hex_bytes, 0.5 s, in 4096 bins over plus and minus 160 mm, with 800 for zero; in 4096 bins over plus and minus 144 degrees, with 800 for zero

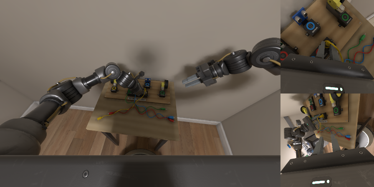R 245 405 359, -70 71 8, 70 71 -9, 25. L 25 569 431, 53 82 23, 39 1 -92, 17. Base. Head 0 54. Camera 1423, 0 81 59, 100 0 0

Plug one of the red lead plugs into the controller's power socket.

800800800800800800C6587A86F3DD7EC80386AD8F800800800800800
